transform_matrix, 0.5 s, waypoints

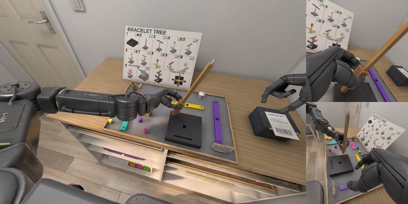R 431 -241 241, -38 32 -87, 65 76 0, 20, tips 13 17 104, 13 62 105, 5 37 62, -8 34 56, -18 32 50. L 461 4 142, 8 -90 -42, -100 -6 -5, 17, tips 13 -25 104, 19 -54 105, 5 -54 105, -9 -35 47, -18 -35 43. Base. Camera 130 20 497, 65 17 -74, 26 -97 0
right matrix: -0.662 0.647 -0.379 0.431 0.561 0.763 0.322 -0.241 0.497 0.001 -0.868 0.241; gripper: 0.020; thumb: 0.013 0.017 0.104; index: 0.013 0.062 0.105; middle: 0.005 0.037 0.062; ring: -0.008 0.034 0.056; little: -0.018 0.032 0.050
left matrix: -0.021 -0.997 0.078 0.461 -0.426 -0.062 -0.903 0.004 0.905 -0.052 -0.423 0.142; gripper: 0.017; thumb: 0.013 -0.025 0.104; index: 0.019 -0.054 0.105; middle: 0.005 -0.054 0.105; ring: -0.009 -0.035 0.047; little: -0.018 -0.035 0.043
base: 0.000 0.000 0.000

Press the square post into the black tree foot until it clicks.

right matrix: -0.662 0.647 -0.379 0.431 0.561 0.763 0.323 -0.241 0.497 0.001 -0.868 0.241; index: 0.012 0.062 0.105; ring: -0.009 0.034 0.055
left matrix: -0.004 -1.000 0.002 0.432 -0.179 -0.002 -0.984 -0.032 0.984 -0.005 -0.179 0.124; gripper: 0.002; thumb: 0.015 -0.047 0.096; index: 0.018 -0.043 0.102; middle: 0.005 -0.044 0.101; ring: -0.009 -0.036 0.047
